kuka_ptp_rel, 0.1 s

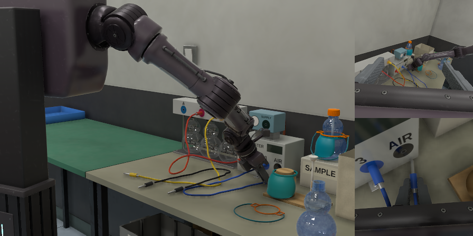R joints 22 50 -42 73 -26 -49 106, 559 -466 18, 41 -40 -82, -69 -73 1, 12. L joints 29 67 -17 108 -42 48 -109, 493 158 478, 15 -99 -7, -98 -16 13, 110. Torso joints 812. Base. Camera -958 -907 522, 87 45 -18, 46 -89 0

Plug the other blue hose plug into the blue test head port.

R: PTP_REL {A1 -1.88, A2 1.73, A3 1.30, A4 3.65, A5 -1.36, A6 -1.20, A7 1.85}
R: GRIP(0.4)
L: PTP_REL {A1 -0.19, A2 0.08, A3 0.18, A4 0.13, A5 0.09, A6 0.01, A7 0.07}
